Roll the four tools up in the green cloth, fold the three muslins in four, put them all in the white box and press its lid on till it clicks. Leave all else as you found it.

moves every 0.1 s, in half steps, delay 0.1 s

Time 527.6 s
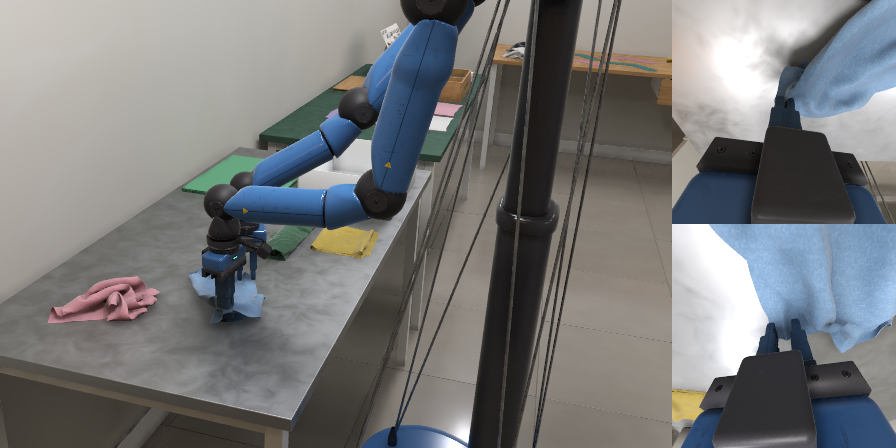C523 R455705644500600500401500486022e519600655 L451692584500600500542499591002e528619566

R502504500500500500490
R502504500500500500490
hold
R502502502500500500494
R502504502500500500494
R502504500500500500494
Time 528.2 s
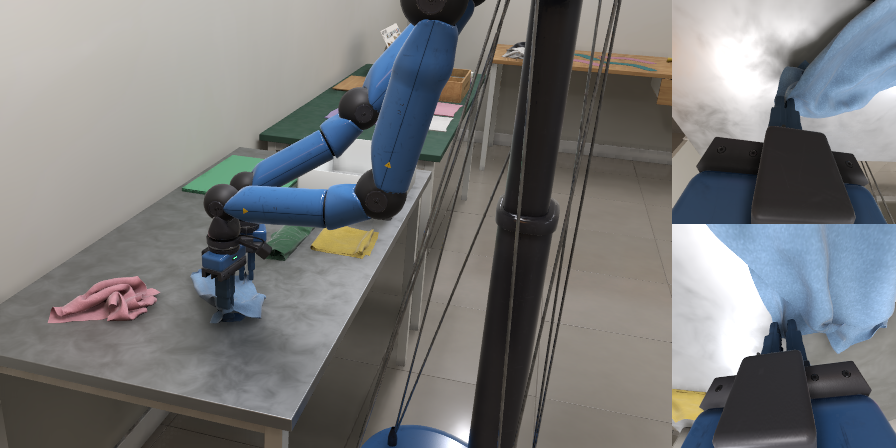C523 R455705644500600500401500486012e520601655 L451692584500600500542499591002e528619566

hold
hold
R502504502
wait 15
R502506502
hold
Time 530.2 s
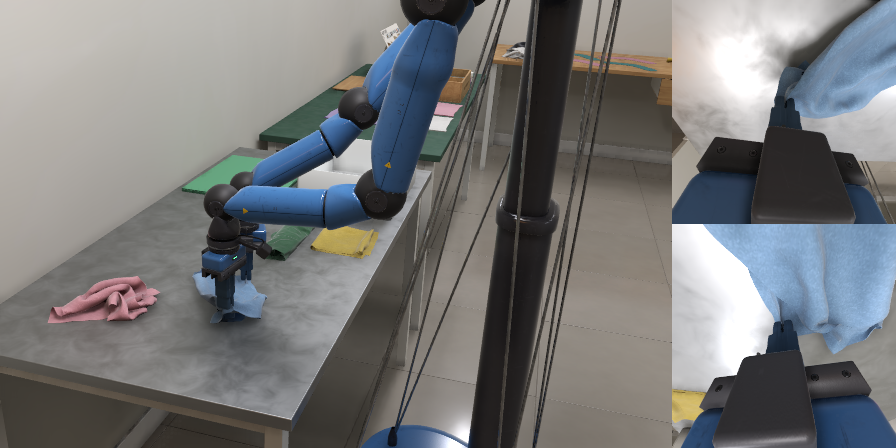C523 R455705644500600500401500486003e519600655 L451692584500600500542499591002e528619566

R504504501
hold
hold
hold
hold
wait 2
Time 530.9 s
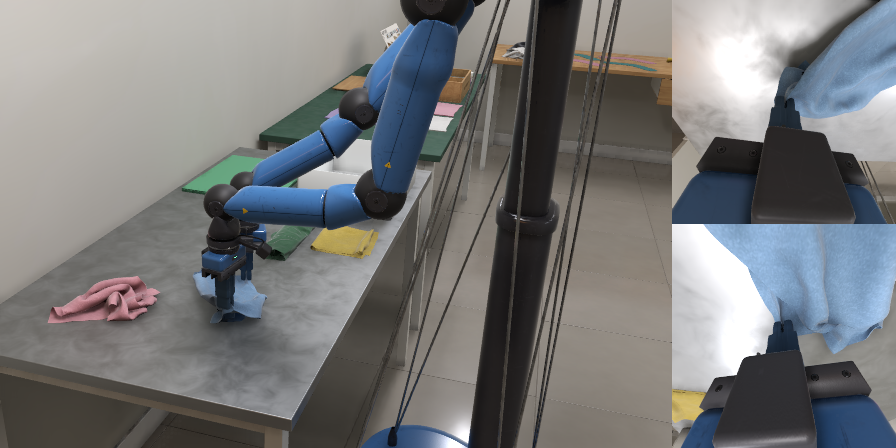C523 R455705644500600500401500486003e520600655 L451692584500600500542499591002e528619566

hold
hold
R502506502
hold
hold
R502504502
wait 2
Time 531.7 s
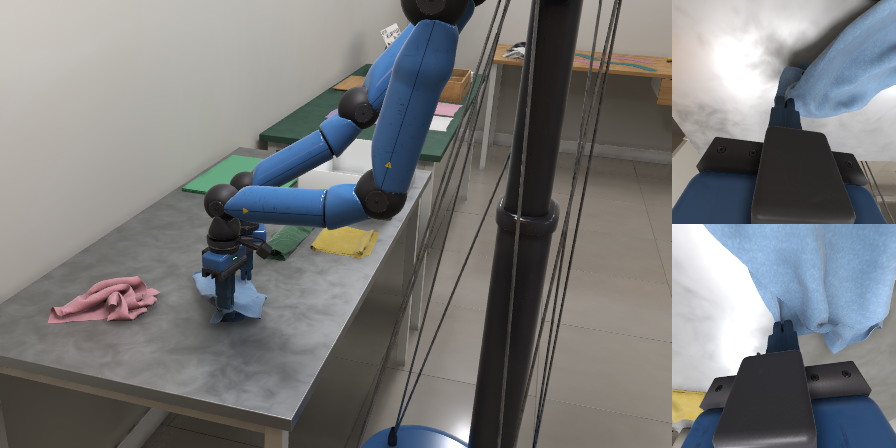C523 R455705644500600500401500486003e519600655 L451692584500600501542499591002e528619566

hold
hold
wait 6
R504490501500506500500 L498494500500492502500
R506472501498512502500 L498488498503484504500
R506456501499516504500 L498482498503480504500
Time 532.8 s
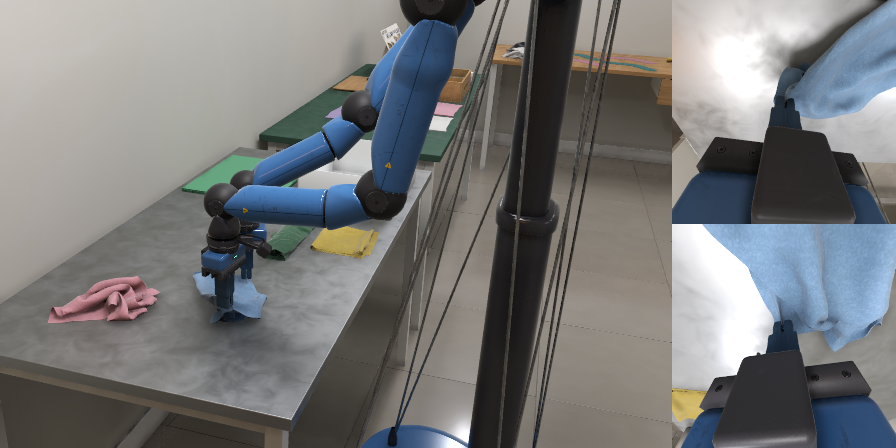C523 R455704644499600500401499489003e522602656 L451691584499600501538499592002e528619566

R508446501499520506500 L498478498503478506500
R510438500497522507500 L496474499503476506500
R510436500497522507500 L496472499503478506500
R510438500499522506500 L494468499503484508500
R510440500499520506500 L494468499503488508500
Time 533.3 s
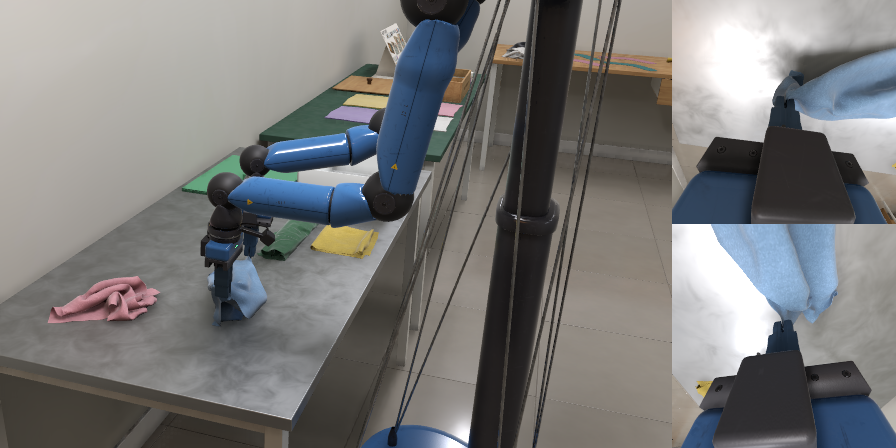C523 R458688644493600498401493508003e538612659 L450684583494600503519498598002e531619565

R510442500499516508500 L496466501503494508500
R512444502499512508500 L498462502504500510500
R514446502497512509500 L498456502502506510500
R516448501497510509500 L496450503502508510500
R516448501498510511500 L497448505504510510500
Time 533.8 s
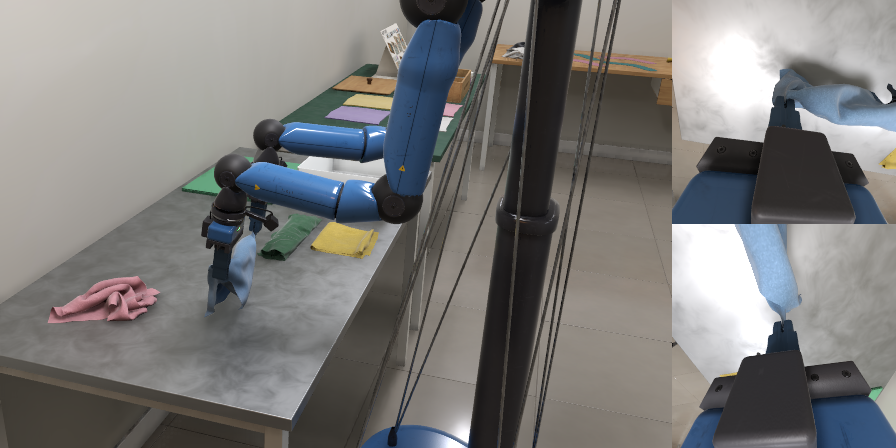C523 R461672644485599498404485522003e548616660 L449673584485599506518497598002e535620564

R516448501496510511500 L497446505504510510500
R518448501496508511500 L497444505504512510500
R520448501496508511500 L499442504502512510500
R520450499496508511500 L499444506502512512500
R520450499495508509500 L499446506502512512500
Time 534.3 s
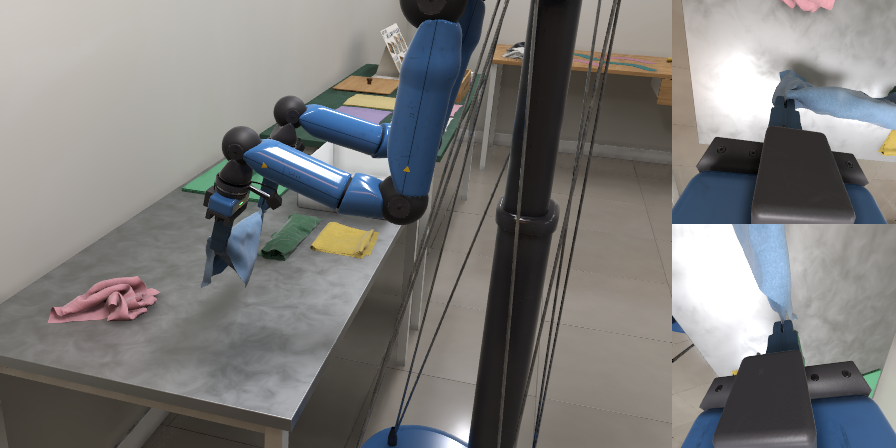C523 R466657645474596496408476531003e557618662 L448657585476596511529497596002e538620563

R522448498495510509500 L499446506502510510500
R522446498496510511500 L499444506500510510500
R526442498495512509500 L499440508500512512500
R530438497493514509500 L502436510500514514500
R532438497492514511500 L504436512500514514500
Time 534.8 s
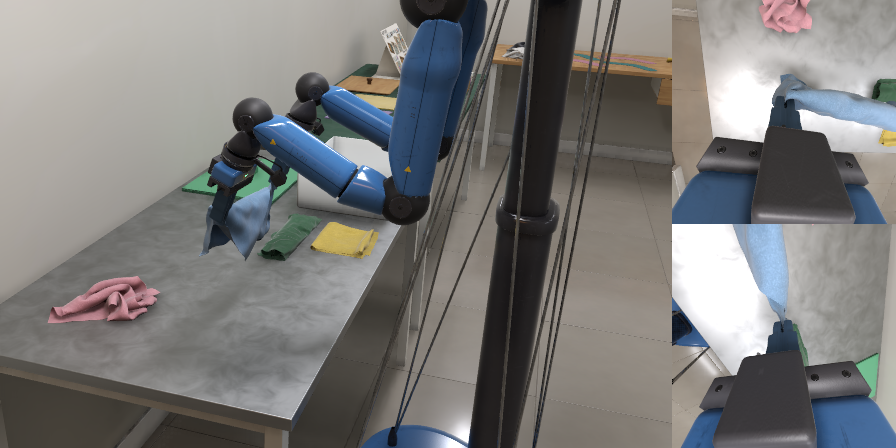C523 R473642644464593495414469541003e564620663 L448641587466593515540500592002e538620563

R530438497494512511500 L504440512500514512500
R528444497493510509500 L504446512500512510500
R524454498493510507500 L504454510500510510500
R518468499497508505500 L501466508499508508500
R510478498499506504500 L501478506501504504500
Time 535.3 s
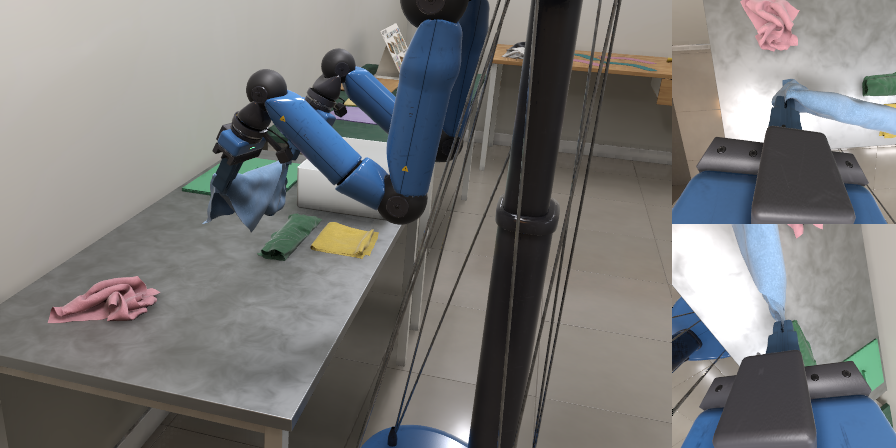C523 R481627644455589493422465552003e570620664 L449626590458589518550506586002e537620564

R504490499498502502500 L500490502500502502500
hold
R500500500
hold
hold
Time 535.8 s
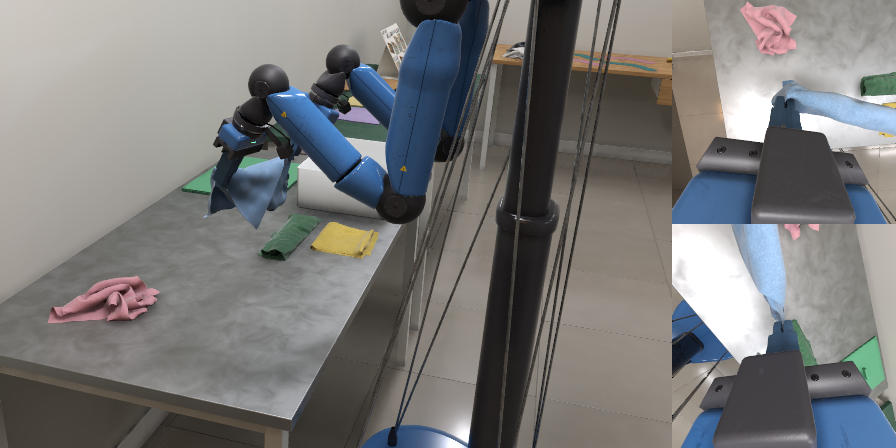C523 R482625643454588493424464554003e571620664 L449624590457588519551506586002e537620564

hold
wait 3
R483500505 L483500505500502500500
R465504512 L463504510
R454508516 L452508514498504500500
R446510517 L444510515496506501500
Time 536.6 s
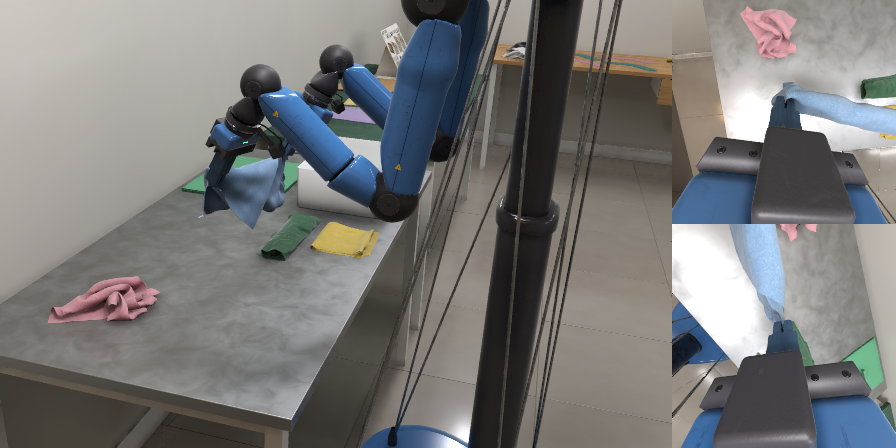C523 R477626645454589493424464554003e568620663 L444625592457588519552506585002e533620565

R444512519500500498500 L442512516496506501500
R445514521 L444514515496506501500
R448514519 L446516515496508501500
R452516518500502500500 L449518512496510501500
R460518515502502498500 L455518511496508501500
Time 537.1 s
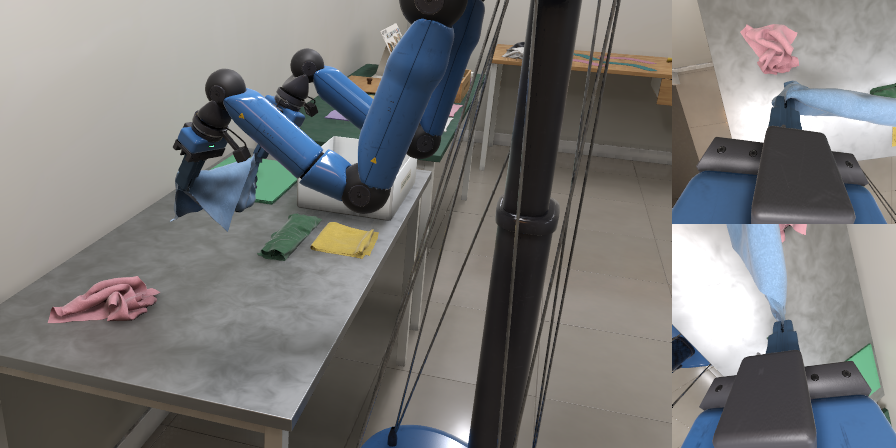C523 R461630650455589493423466554003e557618663 L428630596459589519558510581002e520617568

R468518513502500498500 L465518508496508501500
R479518509 L478520504496510501500
R493522505500500498500 L490522500494510501500
R506524501501500496500 L506524497494510499500
R518528497501500496500 L517528493493512497500
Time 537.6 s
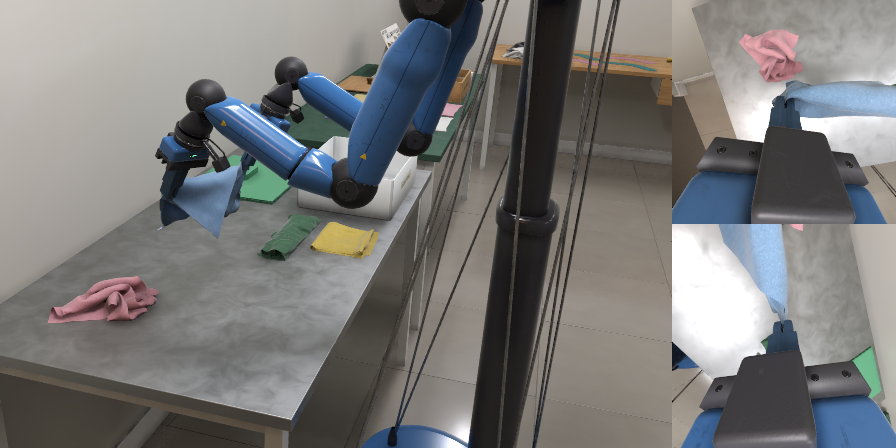C523 R455636653458590494422467554003e552617663 L421636597461590518565513575002e515615569

R529534493501500494500 L525534490491512497500
R535538492501500492500 L533538489491514495500
R539538490501500492500 L536538486491514493500
R543540489501500492500 L540540485491514493500
R545540489500500490500 L540538485491514495500
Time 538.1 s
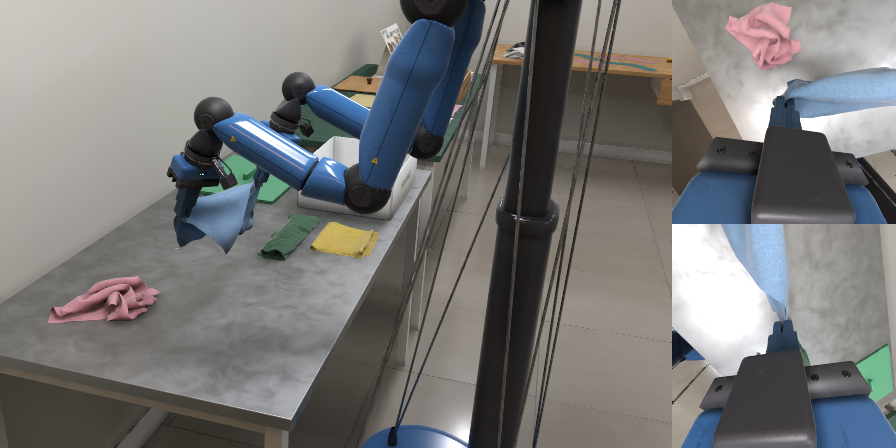C523 R464646651464593495420472553003e558619663 L429646594467593515575516565002e521617568

R543538489502500489500 L542536485491514495500
R543534489503500491500 L540534485491514493500
R542530487501500494500 L540532483493514495500
R544526485499500494500 L544528483493514495500
R550526484501500494500 L548526482493514497500
